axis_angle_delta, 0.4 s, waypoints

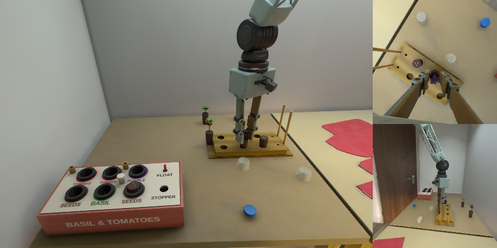R 400 -747 81, 0 0 -100, 89 45 0, 34. Base. Camera 606 -108 487, 1 -88 -48, -100 1 -4

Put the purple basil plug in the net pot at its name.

position: 1.0 0.3 4.0; gripper: 3.1
base: 0.0 0.0 0.0
